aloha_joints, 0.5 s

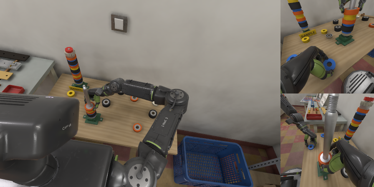R joints 89 27 -106 99 114 -33 6, 393 65 154, -43 25 -87, 51 86 0, 33, tips 16 14 124, 15 78 125, 6 45 63, -10 43 56, -22 42 51. L joints 15 81 -61 120 66 -11 32, 316 236 14, -13 -48 -87, -96 26 0, 26, tips 16 -18 124, 15 -73 125, 7 -43 66, -10 -41 58, -21 -40 53. Torso joints 368. Base. Camera -17 -174 868, 61 -3 -79, 11 -99 13
[0.265, 1.421, -1.070, 2.090, 1.144, -0.190, 0.554, 0.27, 0.016, -0.018, 0.124, 0.015, -0.073, 0.125, 0.007, -0.043, 0.066, -0.010, -0.041, 0.058, -0.021, -0.040, 0.053, 1.557, 0.469, -1.847, 1.729, 1.991, -0.571, 0.106, 0.34, 0.016, 0.014, 0.124, 0.015, 0.078, 0.125, 0.006, 0.045, 0.063, -0.010, 0.043, 0.056, -0.022, 0.042, 0.051, 0.368, 0.000, 0.000, 0.000]

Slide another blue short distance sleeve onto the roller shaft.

[0.315, 1.495, -1.033, 2.184, 1.222, -0.254, 0.553, 0.11, 0.016, -0.033, 0.121, 0.017, -0.058, 0.122, 0.007, -0.044, 0.063, -0.011, -0.042, 0.056, -0.021, -0.040, 0.052, 1.557, 0.470, -1.845, 1.728, 1.993, -0.574, 0.103, 0.40, 0.015, 0.009, 0.124, 0.014, 0.083, 0.125, 0.006, 0.044, 0.063, -0.010, 0.044, 0.055, -0.022, 0.042, 0.051, 0.368, 0.000, 0.000, 0.000]
